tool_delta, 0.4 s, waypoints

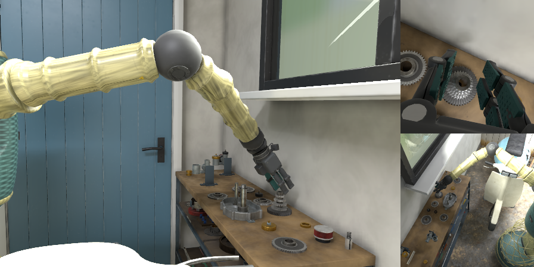R 311 296 1167, 56 79 26, 41 0 -91, 44. Base. Camera 401, 0 9 100, 100 -2 0

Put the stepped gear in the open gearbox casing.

R496500504500500500500 B500500500
